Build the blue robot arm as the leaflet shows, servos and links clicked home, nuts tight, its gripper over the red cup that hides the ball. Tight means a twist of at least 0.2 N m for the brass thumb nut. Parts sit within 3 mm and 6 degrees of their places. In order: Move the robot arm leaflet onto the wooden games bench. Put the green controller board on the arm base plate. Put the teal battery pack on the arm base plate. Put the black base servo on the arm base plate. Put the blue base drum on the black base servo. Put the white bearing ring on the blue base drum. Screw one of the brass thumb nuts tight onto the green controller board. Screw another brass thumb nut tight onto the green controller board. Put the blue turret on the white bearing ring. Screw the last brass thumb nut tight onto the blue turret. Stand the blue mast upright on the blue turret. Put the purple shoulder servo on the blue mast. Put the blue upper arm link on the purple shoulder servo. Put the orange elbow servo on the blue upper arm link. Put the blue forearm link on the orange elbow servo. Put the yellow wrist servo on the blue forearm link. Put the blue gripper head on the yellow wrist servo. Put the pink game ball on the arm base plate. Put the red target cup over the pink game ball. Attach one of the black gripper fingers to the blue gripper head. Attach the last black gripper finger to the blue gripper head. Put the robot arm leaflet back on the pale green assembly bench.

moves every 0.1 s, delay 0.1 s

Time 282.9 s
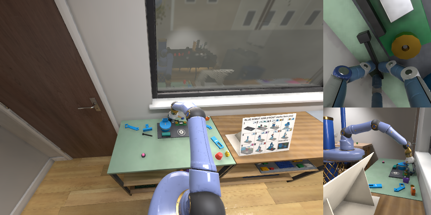C541 R526701432498596529415514448014t500489647i508506646m479512651e542600345

R499494497
R500486495
R501478494t500496502
R500476492t500491504i498496499
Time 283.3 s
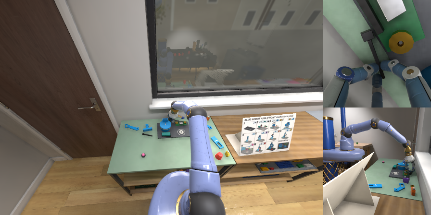C541 R526697431498596529415514449012t500495644i512508648m481511650e543596345

R500478493t500488505i499497499
R500483495500500500500t500490504i500499500
R500491497t500501500
R500501500t500506497
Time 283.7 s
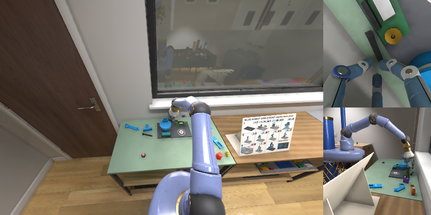C541 R526689428498595530415514449019t500482650i511505647m481511650e544588342

R500504501t500507497
Rt500504498
hold
hold
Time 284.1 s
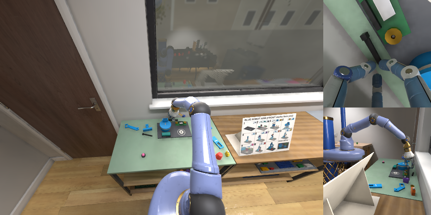C541 R526690428498596529415514449014t500489647i511505648m481511650e544588342

R501491496
R503483492
R508484485
R513489481
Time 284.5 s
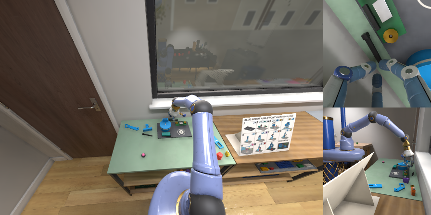C541 R527685426498595530415514449014t500490647i512505648m481511650e545584340

R514493481
R512496485
R507499491
hold
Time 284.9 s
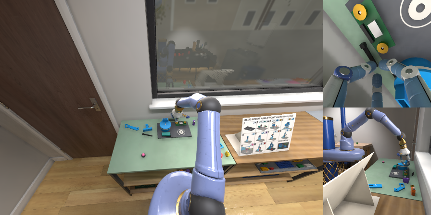C541 R533683419498595530415514449014t500490647i512505648m481511650e548576335

hold
hold
hold
B500499500
B500492500
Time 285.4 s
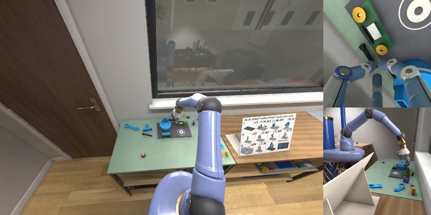C541 R533683418498596529415514449014t500490647i512505648m481511650e549576335

B501480500
B502467499
B503458499
B504453499
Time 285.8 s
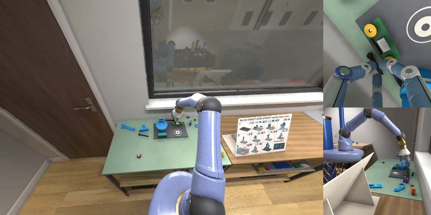C541 R533683418498596529415514449014t500490647i512505648m481511650e547576335

B504452500
B503457500
B502467499
B501479499
